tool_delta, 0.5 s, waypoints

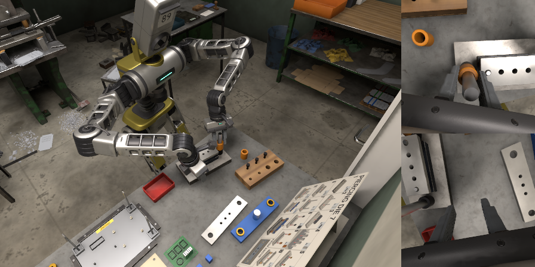R -30 793 543, 20 97 16, 61 0 -79, 43. L 57 839 738, 8 97 -24, -95 0 -30, 31. Base. Camera 935, -2 73 69, 100 3 0

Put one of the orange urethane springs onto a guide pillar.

R500500500500502500500 L500500501499501500512 B500500500
